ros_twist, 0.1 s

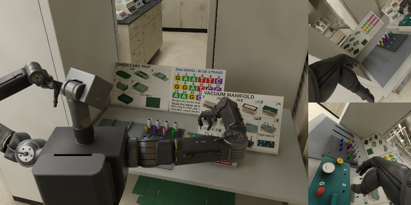R 486 -461 957, 8 6 -100, 72 69 10, 31, tips 13 17 105, 20 61 106, 6 61 106, -8 34 55, -18 33 50. L 400 205 1174, 0 0 -100, -91 42 0, 81, tips 13 10 103, 18 -89 104, 3 -90 105, -11 -90 102, -24 -88 86. Base. Camera -674 -291 1780, 86 6 -50, 5 -100 -4

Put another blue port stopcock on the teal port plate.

right_twist: {linear: {x: 0.054, y: 0.218, z: -0.030}, angular: {x: -0.06, y: 0.08, z: 0.22}}
right_gripper: {position: 0.031}
right_thumb: {thumb_x: 0.000, thumb_y: 0.000, thumb_z: 0.000}
right_index: {index_x: 0.000, index_y: 0.000, index_z: 0.000}
right_middle: {middle_x: 0.000, middle_y: 0.000, middle_z: 0.000}
right_ring: {ring_x: 0.000, ring_y: 0.000, ring_z: 0.000}
right_little: {little_x: 0.000, little_y: 0.000, little_z: 0.000}
left_twist: {linear: {x: 0.000, y: 0.000, z: 0.000}, angular: {x: 0.00, y: 0.00, z: 0.00}}
left_gripper: {position: 0.081}
left_thumb: {thumb_x: 0.000, thumb_y: 0.000, thumb_z: 0.000}
left_index: {index_x: 0.000, index_y: 0.000, index_z: 0.000}
left_middle: {middle_x: 0.000, middle_y: 0.000, middle_z: 0.000}
left_ring: {ring_x: 0.000, ring_y: 0.000, ring_z: 0.000}
left_little: {little_x: 0.000, little_y: 0.000, little_z: 0.000}
cmd_vel: {linear: {x: 0.000, y: 0.000}, angular: {z: 0.00}}
